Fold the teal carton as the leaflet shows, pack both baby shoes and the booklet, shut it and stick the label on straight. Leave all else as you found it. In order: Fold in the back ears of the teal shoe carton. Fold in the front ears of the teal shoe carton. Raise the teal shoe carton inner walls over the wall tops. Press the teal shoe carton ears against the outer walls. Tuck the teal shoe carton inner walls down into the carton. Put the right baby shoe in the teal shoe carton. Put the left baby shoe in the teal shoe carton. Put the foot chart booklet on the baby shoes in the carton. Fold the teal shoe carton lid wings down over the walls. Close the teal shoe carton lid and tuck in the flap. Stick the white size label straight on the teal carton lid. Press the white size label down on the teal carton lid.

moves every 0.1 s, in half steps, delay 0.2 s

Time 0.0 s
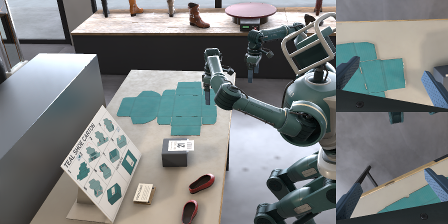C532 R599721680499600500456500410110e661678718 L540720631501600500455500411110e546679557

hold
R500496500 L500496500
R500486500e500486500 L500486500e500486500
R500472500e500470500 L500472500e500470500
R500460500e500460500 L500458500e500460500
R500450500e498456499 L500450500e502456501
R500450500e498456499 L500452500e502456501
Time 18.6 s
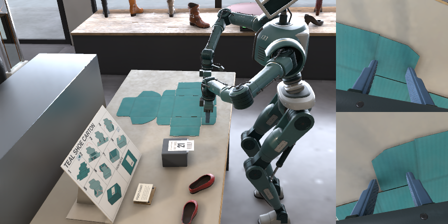C532 R541765738492599488491487401050e579677801 L535764657494599513491513401051e565694582

R497454476487500501500e510484510 L502452526513500499500
R497452462484500502500e507486507 L503452538517500497500
R496458449480500501500e500494500 L504460551519500496500
R496470439476500500500e493502493 L506470559523500499500
R496488432472500502500 L505486567528500498500
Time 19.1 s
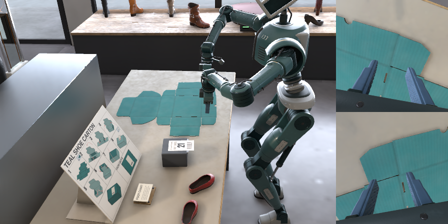C532 R541753731491597476491475403050e581673803 L536752665495597526491525404051e565691580

R494504431466500504500 L506506569534500496500
R494524438464500502500 L506526562536500498500e505534506
R495542451467502502500 L505542549533500498500e511536502
R498550467479502503500 L505550532521500497500
R500550486492500502500 L503552514508500498500
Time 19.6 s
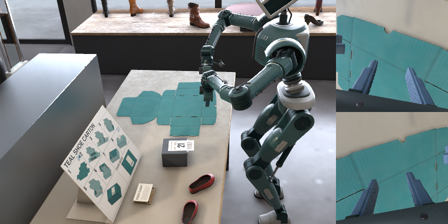C532 R539754713489586449492449415050e579679802 L537753682498585552492552415051e564696583

R501532496 L501532506
R501506503 L499506497499500502500
R498470528510500500500 L495470472491500503500
R494442552520500499500 L486442449482500502500
R477442562526500498500 L465442442474500502500
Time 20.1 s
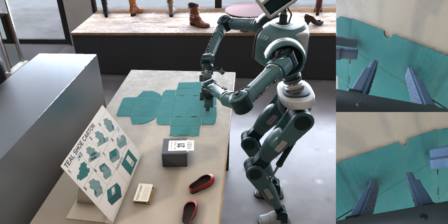C532 R539761711488583445492444418050e579687800 L537760684498583556492556417051e565702584

R456460564528500498500e497454498 L445458443472500502500e490476500
R434480561527500496500e482466483 L424478451473500501500e475468519
R421494555524500497500e473482472 L414496459476500500500e467464531
R415502551522500500500 L408502464478500504500e468478536
R415510546519500504500 L409510467481500506500
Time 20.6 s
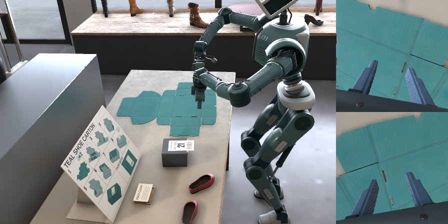C532 R530750726490593464491463408050e579675802 L526749671496592538492538408051e562692583

R414514541517502507500 L405514472484498509500
R412518537514502507500 L405518479486498510500
R409522535512502511500e467512456 L406520482489498512500
R410524533512502511500 L406522482489498512500
R408522532512502511500 L406524482489498512500
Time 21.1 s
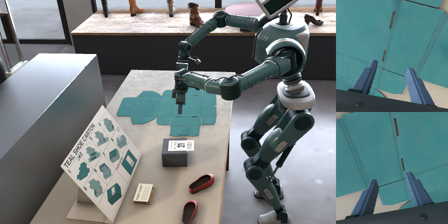C532 R506752739487597480491479403050e571677792 L500751663491597522491521403051e555690595

R415520529512502511500 L411522485491498513500
R449512518 L445514492
R484504506 L482504498
R500500500501500503500
L500500500499500502500
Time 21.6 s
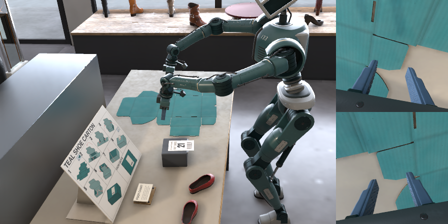C532 R485758747479597490491488401050e563683779 L477757659481597514491513401051e549692608

hold
R499504502 L498502499
R500524500500502500500 L496514499
R501544496 L491528499
R501544496500502500500 L489536498500502500500
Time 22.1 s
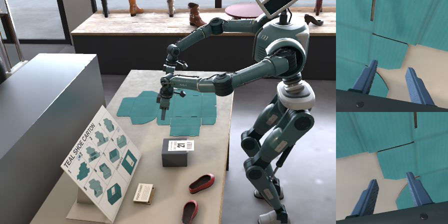C532 R485758747478597490491488401050e563683779 L477757659480597514490512401051e549692609

R499532497 L491534496
R500516493 L494530498
R497506486 L499528502
R498504482e493496488 L502518508e499502509
R499502477 L501506513
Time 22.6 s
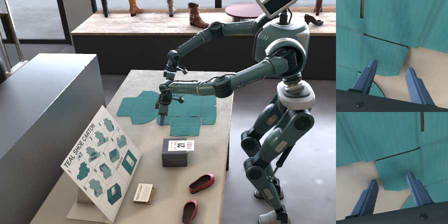C532 R485766746478597491489488401051e562688776 L475766658481597514490512401051e549697613

R498496484 L502506518
R499488494 L503502521
R498482499 L503496521
R500480493 L502488516
R499476487 L501480513
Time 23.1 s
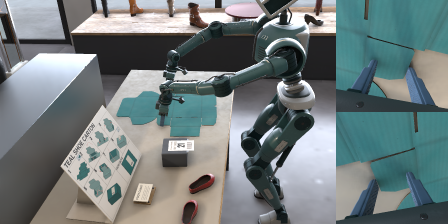C532 R485765744478597491489489401051e561687774 L475767659480597512490510401052e548697614

R498474484 L503478514
R498476482 L503478517
R498480484 L502476518
R501494498 L503476521
R502512516 L502480518
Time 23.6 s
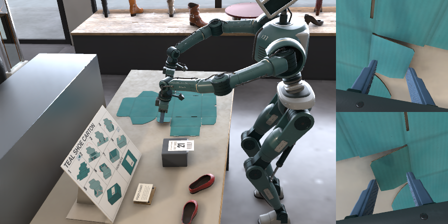C532 R484760743479597492489489401051e561683775 L475763661480597512490511401052e548695614

R503530521 L502496501
R502536518 L499510480
R500530510 L498526472
R499520502 L497536479
R499510487 L500532490
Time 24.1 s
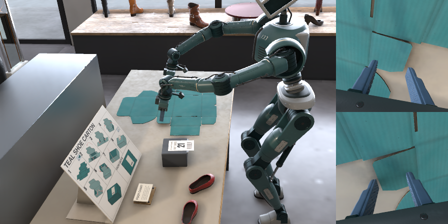C532 R485764747478597490489488401050e562686777 L475761660481597514490512401051e548694613

R499500480e495496489 L502522501
R498488482499500502500e495486494 L501508513e496498509
R498476492497500501500 L502500518
R498466492493500500500 L502488518
R498460484487500501500 L503478514506502499500
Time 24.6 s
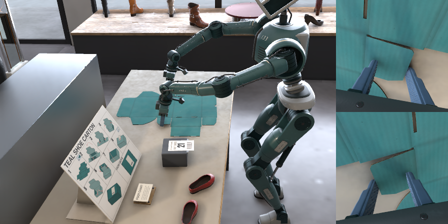C532 R484764743478597490489487401050e561686775 L475767659480597514490512401051e549697613

R497452469484500502500 L502466516510502500500
R496452456484500502500 L503458521513500499500
R495458443479500503500 L502450533516500498500
R495472436474500502500 L502450543517500497500
R495488433472500502500e495512489 L504458554518500498500
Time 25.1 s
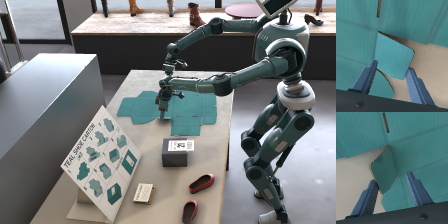C532 R484752736477595479489476404050e562682778 L476758663481596520490518402051e548694612

R492504429467500502500 L508468563524500497500
R495526436464500502500 L509488569529500496500
R496544449466500504500 L509508569534500496500
R496552471479500503500 L506526562536500498500
R499550487492500502500 L505542549533500498500
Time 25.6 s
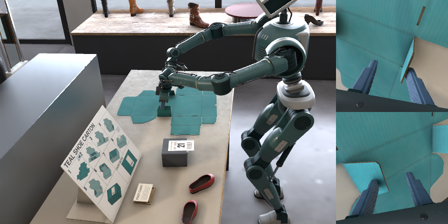C532 R482753719475584452491449415050e562689775 L477750679484590541491540409051e548694614

R501532496 L503554531521500497500
R501508503 L502552516
R504484522508500498500 L499534504502500501500
R510456546518500498500 L499508494
R523444555523500499500e508432549 L499476470490500500500e495476472
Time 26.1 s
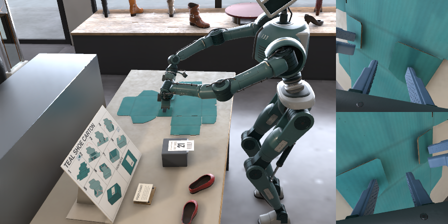C532 R482760716473581447491443418049e563697772 L478761689485580558492557418050e550705619

R539454553524500497500 L503448446477500501500e493452454
R558472547524500497500 L521442434473500504500e501448435
R572488540523500499500 L543456433473500504500
R578500534519500496500 L563478436474500502500
R578502531519498494500 L575492442476500500500
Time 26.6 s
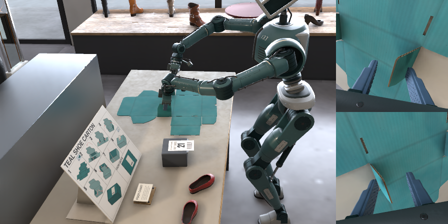C532 R493749730475590466490462408050e566682785 L482752678483588545490544411051e550697610

R580508528517498492500 L582504447478500500500
R584512523514498493500e526476530 L584508451481502496500e528482444
R584516519511498491500 L587514458483502493500e527486453
R582518515510498490500 L589518461487502491500e529494457
R582520515508498488500 L591522465488502489500e529498461
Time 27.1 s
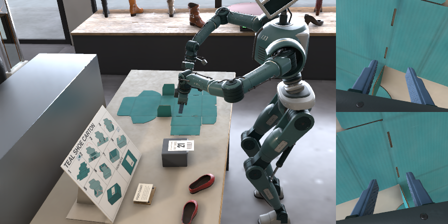C532 R515751737480596480490477403050e574674796 L503751663484595526490524404051e557691591

R582520515508498488500 L591524465488502489500e528500466
R582520515510498490500 L590522467488502489500e529498464
R578518514510498490500 L583520467490502490500
R548510508 L550512481493502493500
R515504503 L516506494
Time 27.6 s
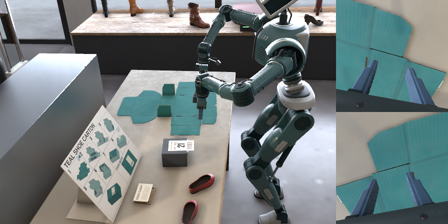C532 R538757740490599488490486401050e581672803 L528757653492599515490514402051e565690580

L502502501
L500500500500500500500
hold
R500504500 L499504502
R502526501 L503524509
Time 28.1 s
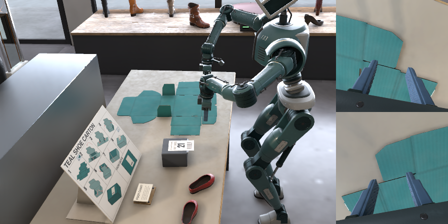C532 R542758741492599489490488401050e582672804 L532758651494599513489512401051e567690578

R505546503 L507544514
R503546502 L507546512
R501534498 L503534507
R500516493 L502516508
R497506486 L501504513
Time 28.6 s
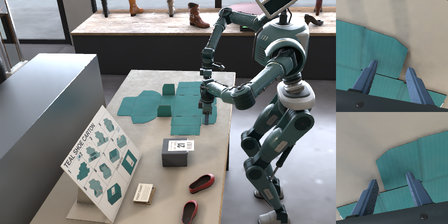C532 R543767741492599489490488401050e581676803 L533767654495599513490512401051e566694580

R498504482 L502504518
R499502477 L502502518
R498496484 L502494516
R500488490 L501486513
R500480490 L501480513
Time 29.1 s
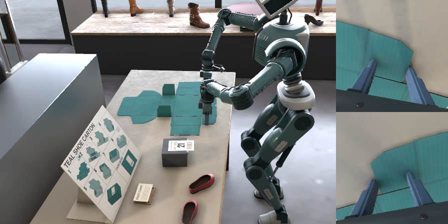C532 R542767739492599491489490401051e579677801 L533767656494599511490510401052e564695582

R499476487e502486501 L501478513
R498476484e500482500 L502476516
R498476484 L503476517
R498474482 L502476518
R498478482 L502480518
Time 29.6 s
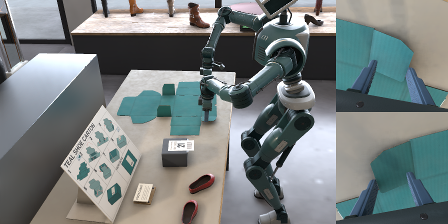C532 R542763739492599491489490401052e579674801 L533763656494599511490510401052e564693582

R499494497 L501494503
R502512516 L498512484
R503528524 L499528477
R503536521 L499536480
R500532510 L500530490e505504496
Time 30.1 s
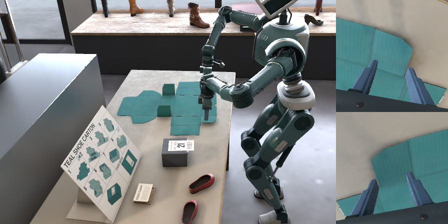C532 R542761739492599489490488401050e580673802 L533761656494599512489512401051e565693581

R500520500 L500520500
R499508487 L501508513
R499500480 L502500518
R498488484498500499500 L502488516502500501500
R498478489496500499500 L499478512504500501500
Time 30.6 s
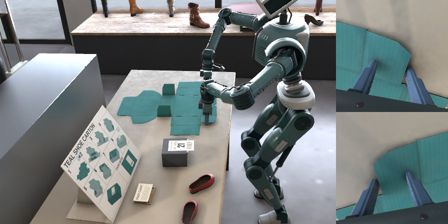C532 R543767740492599489490488401050e580677803 L534767655494599513490512401051e565694581

R497466486492500502500 L502466516508500498500
R497456479489500502500e512482511 L503458521513500499500
R497450469484500502500e508480506 L502452533516502498500
R496450456482500502500 L504450544518502498500
R495458443477498501500 L505458557523500499500
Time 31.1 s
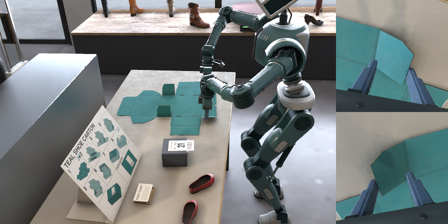C532 R542759736491598484489483402051e581674803 L534759658495598518490517402052e565693580

R493470435474500502500 L508472563526500498500
R492488429471500504500 L508488571529500496500
R492504429466500504500e490526493 L508504573534500496500e496520509
R494524438464500502500 L508524563536500498500e505530503
R496542449466500504500 L505540549534500496500
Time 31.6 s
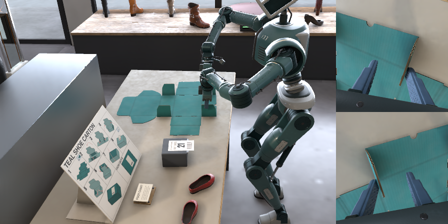C532 R540751720489592461491460409050e580674803 L535751675497592540490540409051e564693582

R497552469479500503500 L503550531521500497500
R500550486492500502500 L503552514508500498500
R501532496 L502534504
R501506506 L499506494499500502500
R499474530511500498500 L493474471487500501500
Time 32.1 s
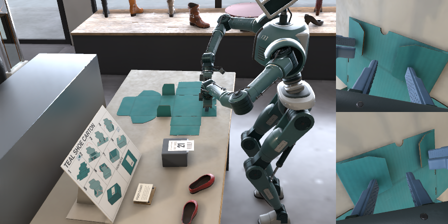C532 R539761710487582444492443418050e579685801 L536761685499582557492557418050e565702585

R493444560524500497500 L481444443477500501500
R469440571528500498500e508442510 L455440435473500504500e499468487
R443460573529500496500e493454493 L430460440469500503500e479456510
R424482572529500496500e482472480 L412484445470500501500e468458526
R422498575527500496500e477486477 L407496441473500501500e471472529
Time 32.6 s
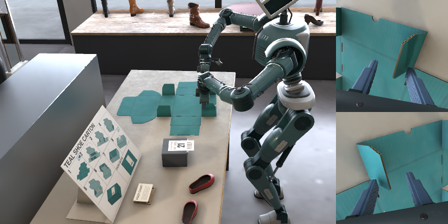C532 R537752721488589456491455411050e581678803 L532752675497589546490546412051e565697582

R440508585522498496500e487492487 L425510425477500499500
R461516597521498495500e500498500 L444516411479502498500
R481522606516500494500 L463522402482502498500
R494526608514500493500 L473524397485500497500
R498526605512498493500 L477528395486500495500
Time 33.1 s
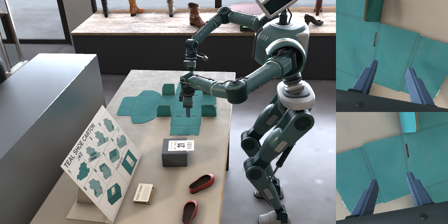C532 R519753746493598479490478403050e578674800 L509753654498597522489522403051e560690586

R498524598512498493500 L479524403486502495500
R499514562 L487514441
L496504481
R499500502
hold
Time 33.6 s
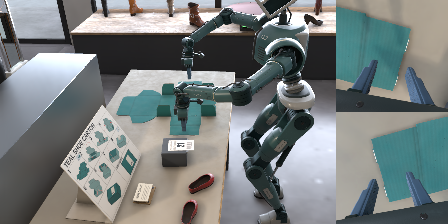C532 R519758769499599487490487401050e583677805 L504759631501599513489513401051e564690582

hold
hold
L499500502
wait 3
R500524500e492506494 L498524503
R500546500e488514489 L494544505
R500546500 L495546504
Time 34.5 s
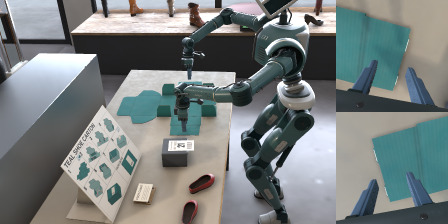C532 R519758769499599488490488401050e583677805 L504759631501599512489512401051e564690581

R499532497500502500500 L499532502
R500516493 L501514506
R500506490 L500506510
R500506486 L501504513
R501506481 L500504517501502498500
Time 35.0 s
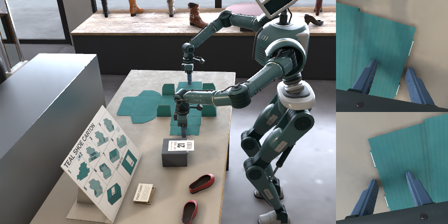C532 R519767769498599488489488401050e580680803 L503767632501599512489512401051e562694584

R501504481 L502504516e492496509
R500504483498498499500 L503502514
R499498487501498498500 L501496513500500500500
R499492487503498499500 L501490513496500499500
R499484487507500500500 L501484513492502502500
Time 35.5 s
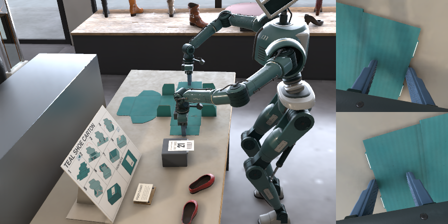C532 R518767767499599490489490401051e579680802 L503767634501599510489510401052e561694585

R498480484510500500500 L502480516489502502500
R497478483516498498500 L502478516486502503500
R498478482516498498500 L501478520484502502500
R497476479517500500500 L501478523483500503500
R497476476518500498500 L500476524482500502500
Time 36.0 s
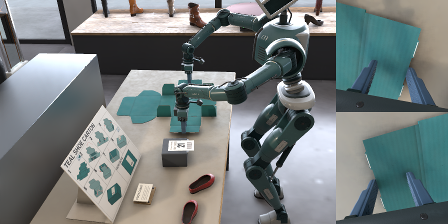C532 R519764767500600500488500401052e576677799 L503764635500600500489500401052e559691588

R496476473518498498500 L501478527482502502500
R496480471520498499500e470480458 L501480530481502504500
R496482466520498499500e469478453 L502482533482502502500
R496484466516498498500e475486459 L502484533484502502500
R496494473506498499500 L502494526493502500500
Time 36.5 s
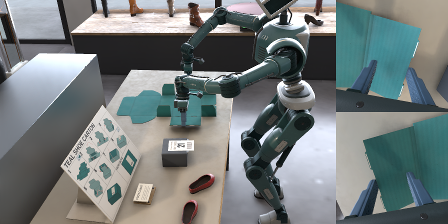C532 R518757763503597523489524403052e570671790 L504757638497597477490476403053e553687596

L500502514500502500500
hold
hold
R500504510479500503500 L500504490521500497500
R502504528462500503500 L498504472539500495500
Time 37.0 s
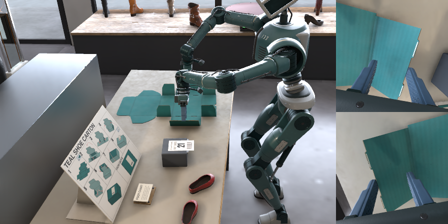C532 R518754760504595532489533406052e566669784 L504754642496594467490467406052e551686601

R504516537456500504500 L497516462545500494500
R505528539456500504500 L497528462542500495500
R503540531459500503500 L497540469539500495500
R501544520463500504500 L499544480537500496500
R502536508472500502500 L500536490529500496500
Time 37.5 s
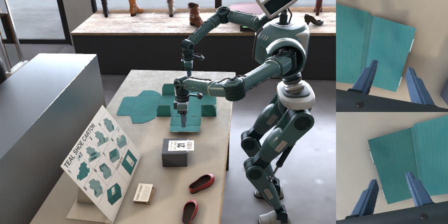C532 R519757767501600503489503401050e577674799 L504758635500600497489497401051e559689587

R501524498479500503500 L500524500521500497500e512508489
R498512484489500502500 L502512516
R498502474e493494493 L502502526504500501500
R499486477 L501486523
R499472487497500501500 L501472513
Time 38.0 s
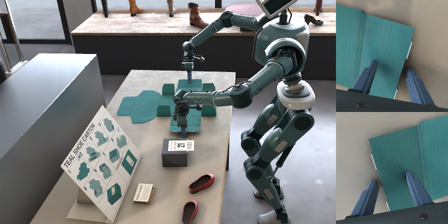C532 R519765768498598479489479403050e583682805 L503765633502598520489521403051e563693583

R498460484 L502460516503500499500
R497454483496500499500 L503454517
R497448479 L503448521504500501500
R498442472497500501500 L501444527504500501500
R496438463494500501500 L502440536506500499500
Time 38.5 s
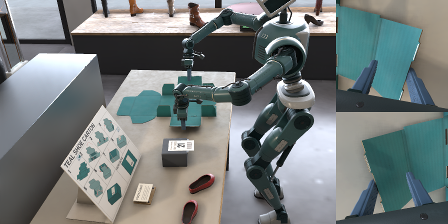C532 R518759764498598478489478403050e583678805 L504759637503597522490522403051e563690583

R494438455494500501500e494470491 L505438547506500499500
R494440445493500500500 L504440554506500499500e485486514
R494442438490500500500 L506444562508500498500e481478521
R491450431489500502500 L505448571510500500500
R493460425490500500500 L509460576513500499500
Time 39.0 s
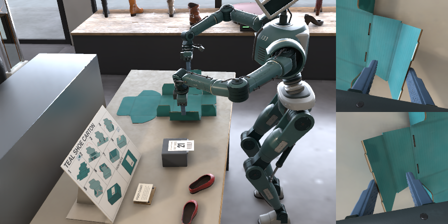C532 R517741753497596473489473404050e581671803 L505741648503596527490527404051e561686584

R490468418487500501500 L508468581513500499500
R491480417487500501500 L507480582513500499500
R492494419489500502500 L507492582511500498500
R491504421490500500500e472506466 L508504578510500500500
R494510428493500500500e472504464 L508512571507500500500
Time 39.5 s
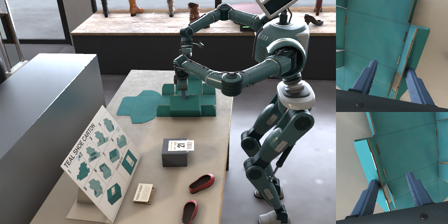C532 R515730732496593463490463408050e575668797 L507730669504593537490537408051e555684593

R494508441e475504466 L506508559
R496476466500500500500e485484475 L504474534497500501500
R497442491504498501530 L502438508493502503460
R501438503511484502500 L514438490491516506460
R501458506515470503500 L531462480486530510460e500466493
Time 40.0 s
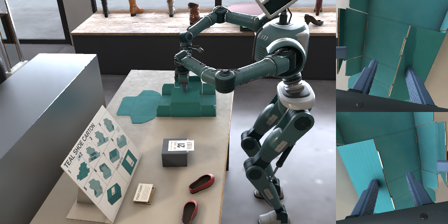C532 R513729715496591459490459409050e569668788 L509729686505591540490540409051e550684603

R500488507515458503500 L541492472483542515460
R502506508515452503500 L547512467482550516500
R503518509517448504500 L550520466482552516500
R502520508515448506500 L549522468482552516500
R501524506514448505500 L549526468482552516500
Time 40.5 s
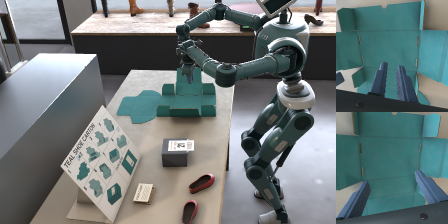C532 R513721717504596471519471406080e566663782 L518721680504596526459525413013e551677600

R501526503513448506500e486504471 L550530469483552518500
R501534496512448508500e488504472 L550536473484552520500e512498479
R501538488512446508500 L550542476484550520500
R501548481509446508500 L551548482484550523500
R502556475504448508500 L552556484486550524500
